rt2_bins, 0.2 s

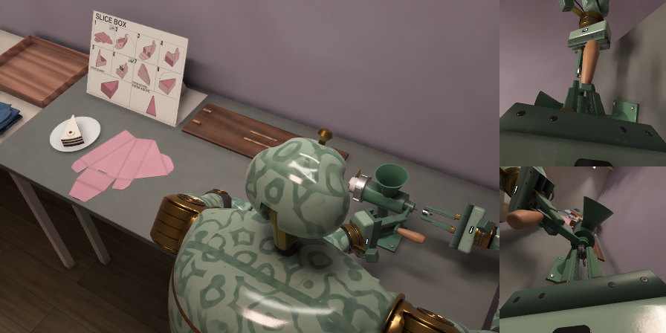R 515 -105 1010, -2 100 0, 77 2 64, 15. L 443 -60 1024, 82 -54 -16, -19 1 -98, 16. Base. Camera -385 -302 2119, 54 44 -72, 55 -83 -9

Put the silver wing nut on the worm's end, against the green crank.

0 128 131 128 128 128 128 255 128 128 128 128 128 128 255 128 128 128
